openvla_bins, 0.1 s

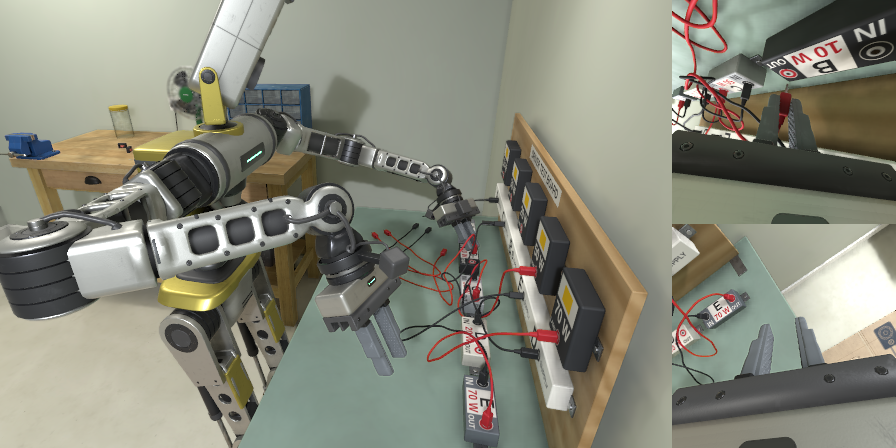R 69 171 534, 41 90 15, -57 38 -73, 27. L 360 55 1100, 34 90 -29, 90 -22 39, 12. Base. Camera 1474, -3 -90 -44

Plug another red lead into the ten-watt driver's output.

128 128 128 128 128 128 62 128 130 129 130 128 128 0 128 128 128
